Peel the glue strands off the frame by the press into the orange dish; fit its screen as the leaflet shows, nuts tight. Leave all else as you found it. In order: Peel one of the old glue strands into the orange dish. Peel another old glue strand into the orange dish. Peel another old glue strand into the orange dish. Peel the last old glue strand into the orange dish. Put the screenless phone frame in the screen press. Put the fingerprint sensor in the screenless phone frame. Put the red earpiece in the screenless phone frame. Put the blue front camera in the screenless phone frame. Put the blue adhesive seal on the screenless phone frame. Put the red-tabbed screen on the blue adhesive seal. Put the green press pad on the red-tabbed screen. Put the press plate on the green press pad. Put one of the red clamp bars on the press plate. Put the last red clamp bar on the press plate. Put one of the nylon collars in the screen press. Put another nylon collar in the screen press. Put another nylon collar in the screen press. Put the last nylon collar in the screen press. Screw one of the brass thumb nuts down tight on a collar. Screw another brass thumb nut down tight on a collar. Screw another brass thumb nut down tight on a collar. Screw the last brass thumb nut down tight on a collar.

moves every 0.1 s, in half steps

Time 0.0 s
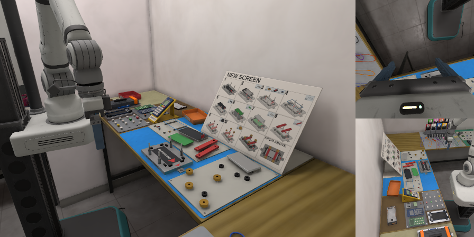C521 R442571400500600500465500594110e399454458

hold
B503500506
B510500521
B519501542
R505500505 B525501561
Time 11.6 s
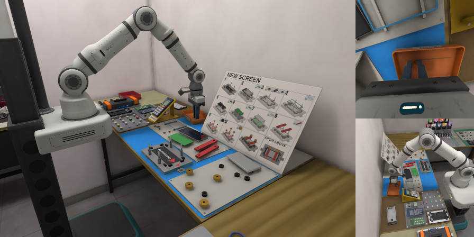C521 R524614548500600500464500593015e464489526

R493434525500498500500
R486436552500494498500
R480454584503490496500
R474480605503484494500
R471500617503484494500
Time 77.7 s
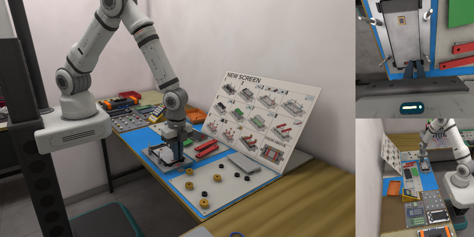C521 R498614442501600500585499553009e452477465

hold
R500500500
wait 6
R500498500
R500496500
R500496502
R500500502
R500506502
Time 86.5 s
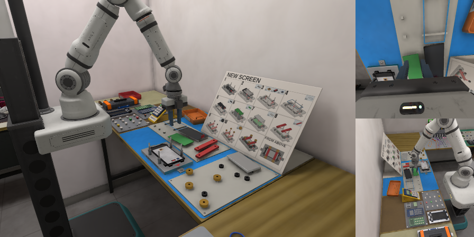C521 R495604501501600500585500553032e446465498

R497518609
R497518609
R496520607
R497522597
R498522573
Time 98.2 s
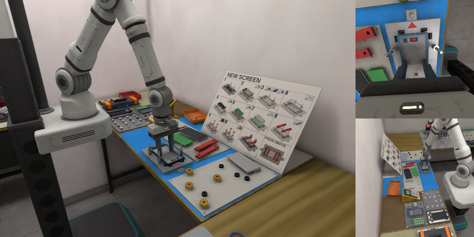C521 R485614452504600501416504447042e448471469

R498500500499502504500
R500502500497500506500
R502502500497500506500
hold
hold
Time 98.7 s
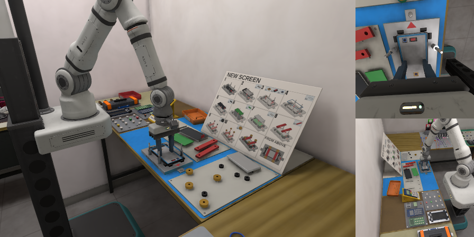C521 R485615452501600500415500447042e449472469

hold
R500500500500500500492
hold
hold
hold
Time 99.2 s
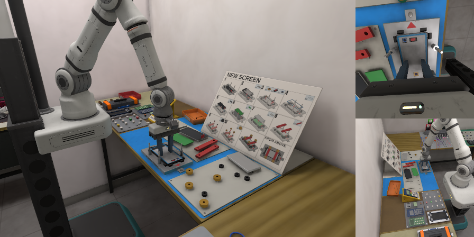C521 R485615452501600500415500447034e449472469

hold
hold
R500478500
R502456502
R510440510
R519442518500502500485
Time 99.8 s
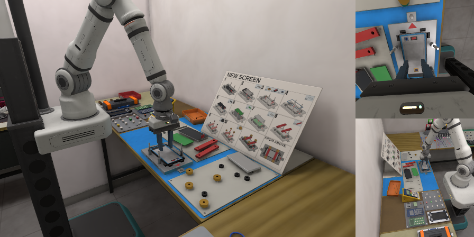C521 R486608453501600500415501447034e444468472

R526456521500512500500
R524474521500526500500
R524486521500536500500
R526490523500540500500
R532492526500540500500
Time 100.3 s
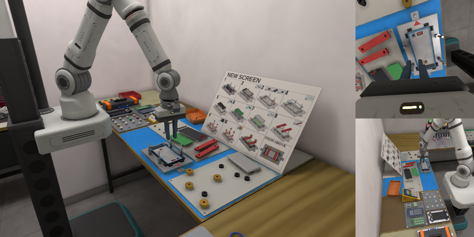C521 R492601459501600500406501467019e443465477

R534496527500540500500
R535500529502540500500
R537502532502540500500
R538502534500540500500
R538502534500540500500
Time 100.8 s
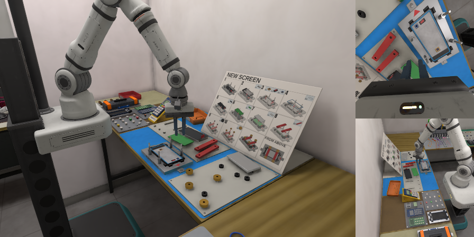C521 R501601466500600500400500501019e447468481

R538502534500542500500
R538502534500542500500
R540502534500540500500
R540502534500540498500
R538502534500540498500
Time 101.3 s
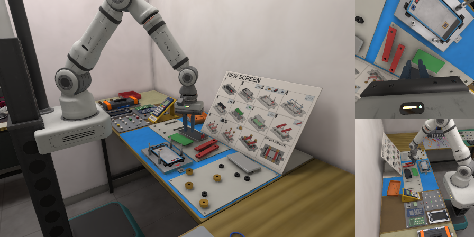C521 R511601475500600500407500536019e452471486

R538502534500542500500
R539502532500540500500
R537502532500540500500
R533504529502540500500
R530506526502540500500
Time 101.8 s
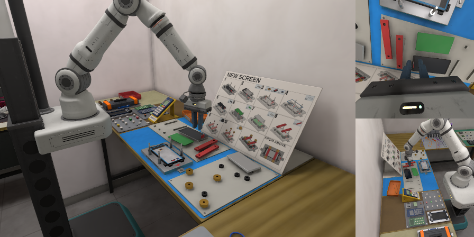C521 R520602483500600500425500566019e457475490

R526512521500534500500
R524516521500526500500
R517526518
R512534511
R506524503500500498500
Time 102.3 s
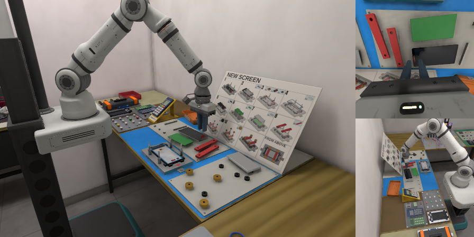C521 R526607487500600500438500579019e463480492

R502510500
hold
R500500500
hold
R500506500
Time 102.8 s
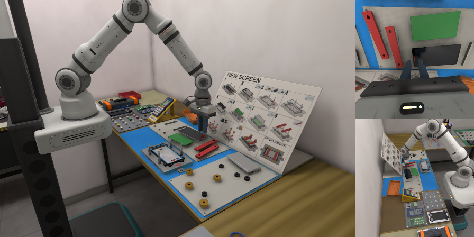C521 R526608487501600500438500579019e463481492

R500520500
R500530500
R500532500
R500522500
R500512500
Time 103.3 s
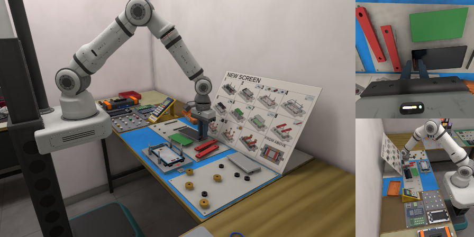C521 R526614487501600500438500579019e466484492

R500504500
hold
hold
R500498500500500500482
hold
hold
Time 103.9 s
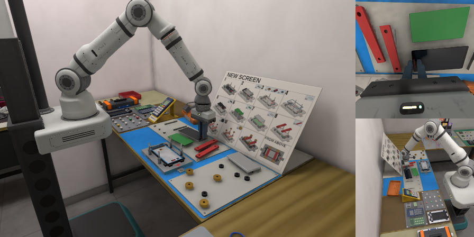C521 R526615487501600500438500579008e466485492

hold
hold
hold
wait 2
R498482498
R495462493
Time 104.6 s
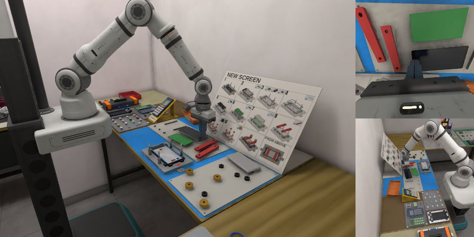C521 R526613487501600500438500579000e466484492

R483444474500502500500
R469440451
R455450428500504502500
R447460418500506502500
R443470414500506500500
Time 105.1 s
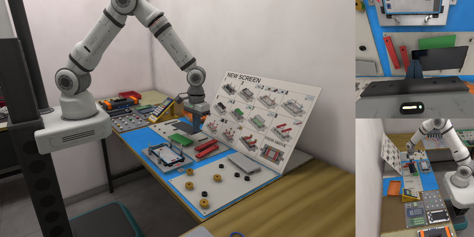C521 R516601472500600500441500581000e456474486

R444470412500506500500
R442470409
R442470409500506502500
R444472412
R443478414498506500500
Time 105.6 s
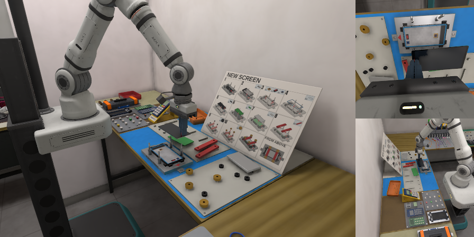C521 R502594450500600500444500583000e445467475

R450502421498506500500
R458534435
R473564458
R488576479
R495568493
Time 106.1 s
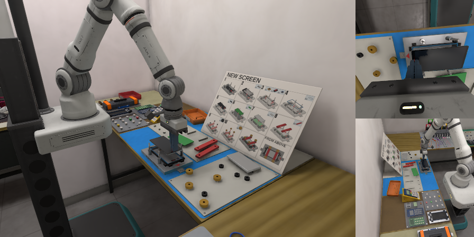C521 R494605438500600500446500584000e445471466

R498550498
R500526500
hold
hold
hold
hold
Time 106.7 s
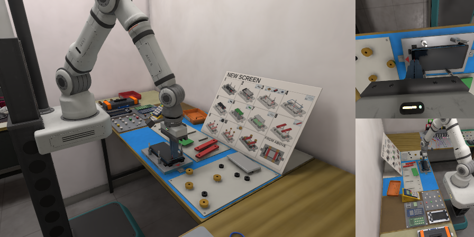C521 R494610438501600500446501584000e449474464

R498504498495500503500
R498510498493500505500
R500510500
R497506504
R497502504
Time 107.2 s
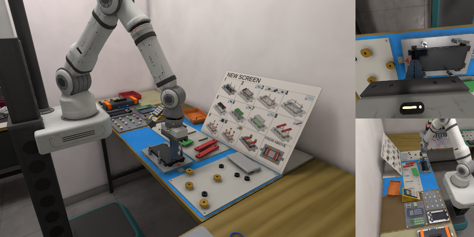C521 R494612438498600496446502584000e450475464

R499504504502502502500
R504504503
R504502503502500502500
R502500502502500498500
R500502500503500496500
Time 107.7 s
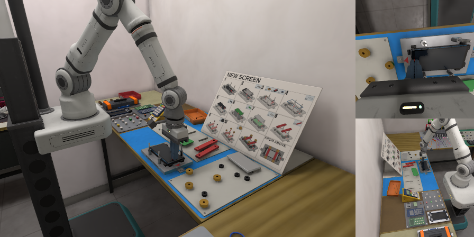C521 R495612439498600498447500585000e451476464

R500502500503500494500
R500502500
R500502500501500496500
hold
hold
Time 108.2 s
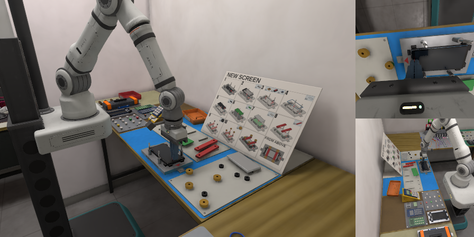C521 R494613439501600500447501585000e450476463

R500500500
R500500500500500500514
hold
hold
hold
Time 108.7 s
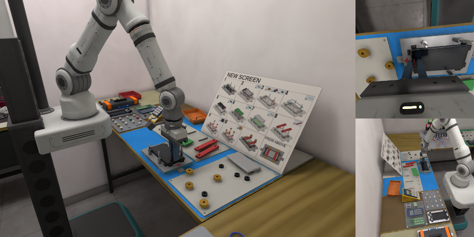C521 R495613439501600500447501585014e450476463

hold
hold
R500478502
R501456504500500500540
R501444516500500500540
R503450529500504500540
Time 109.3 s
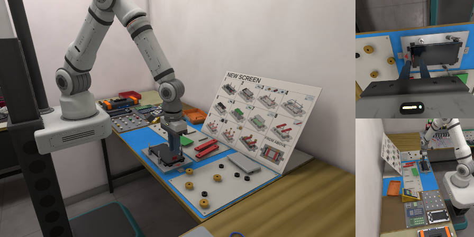C521 R495605441501600500447501585028e447472466

R504464533500516500540
R505478529500530500540
R505488529500540500500
R504490531502542500500
R505492536502542500500
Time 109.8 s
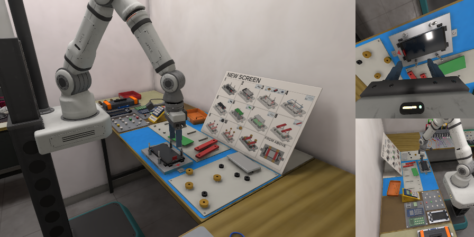C521 R496600449501600500473500596072e444468472

R505492538500542500500
R506496542500542500500
R505496546500542500500
R503498545502542500500
R505498546500540500500
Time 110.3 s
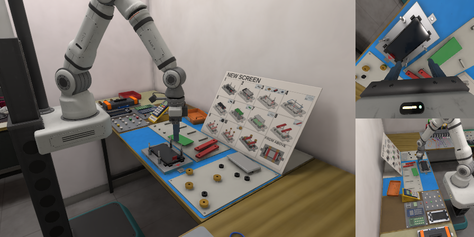C521 R497599459501600500509500600072e444466478

R505498546500540500500
R507498548500542500500
R505498546502542500500
R505498548502542500500
R505498546502542500500
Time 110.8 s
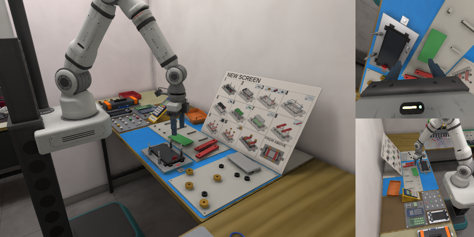C521 R499599471500600500543500590072e445465484

R505498546500542500500
R504500544500540500500
R505504540500540500500
R503508535500542500500
R504514531500540500500
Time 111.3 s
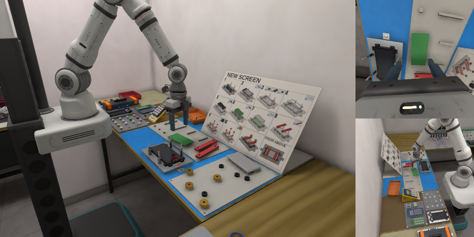C521 R500600481500600500572500569072e446465489

R503528529502526500500
R503542525502512500500
R503550517
R502546509
R500530502
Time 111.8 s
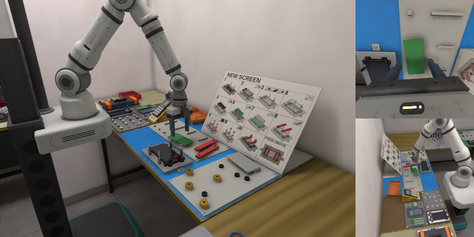C521 R501610486500600500578500563072e453471491

hold
hold
hold
hold
R500512500
R500524500
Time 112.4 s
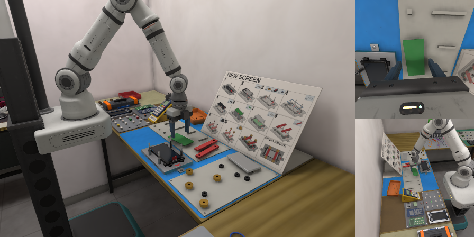C521 R501611486500600500578500563072e454472491

R502530500498502500500
R502526500
R500516500
hold
hold
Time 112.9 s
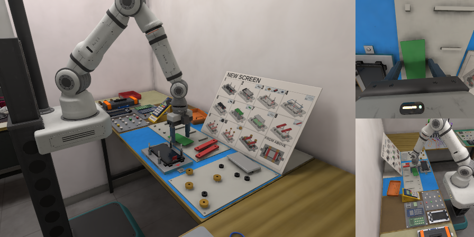C521 R501616486500600500579500562072e458475491

hold
hold
hold
R500500500500500500482
hold
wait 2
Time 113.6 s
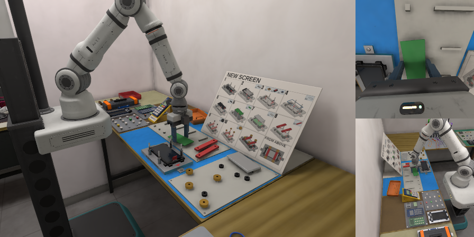C521 R501616486500600500578500562058e458475491

hold
hold
R498498500500500500496
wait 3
R502478500
R500454498
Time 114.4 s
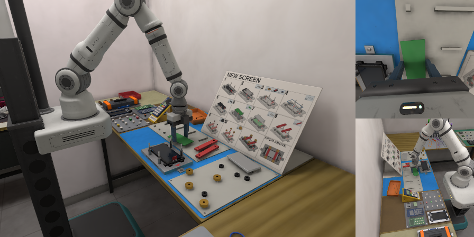C521 R501615486500600500579500562058e457474491

R494430489
R487422475
R477426449502504500500
R468440425502508500500
R457458406500510500500
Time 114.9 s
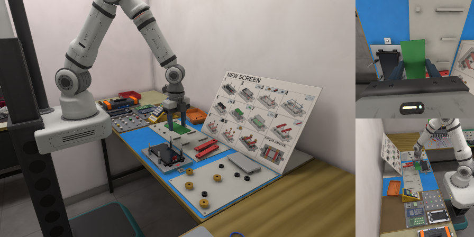C521 R497598477500600501580499560058e443464487

R454472399498510500500
R454494401498510500500
R459516408500510500500
R472550435
R485572462
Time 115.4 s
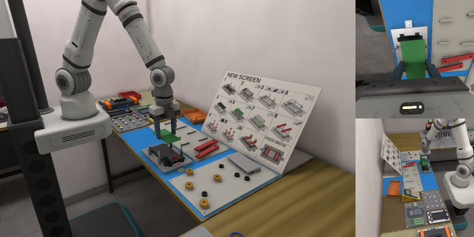C521 R486599454501600501585499553058e438463475

R494572487498500502500
R499554496
R500528500
hold
hold
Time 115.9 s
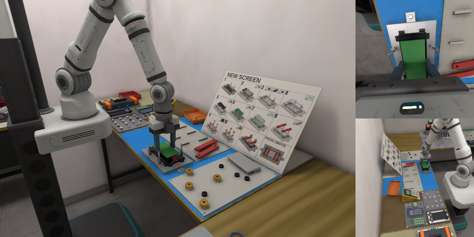C521 R486610452500600500585500553058e446469471

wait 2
R500500500
R500504500
R500508500
R500510500
R500508500
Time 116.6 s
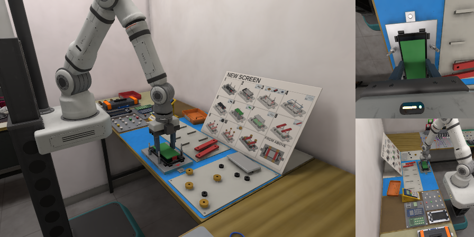C521 R486612452500600500585500553058e447470470

R500508500
R500508500
R500506500
hold
hold
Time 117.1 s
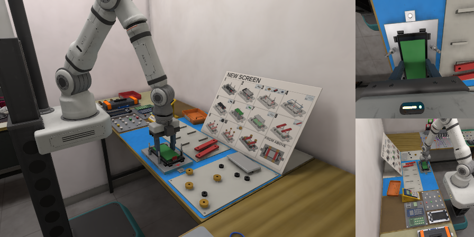C521 R486613452500600500585500553058e448471470

R500500500500500500511
hold
hold
hold
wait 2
R500478500
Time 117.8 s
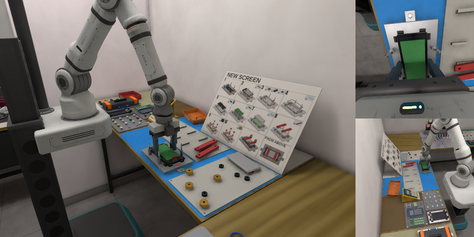C521 R486613452500600500585500553069e448471470

R500454500
R509428498
R523422494500500500504
R558438487500504500500
R587466480500506500500
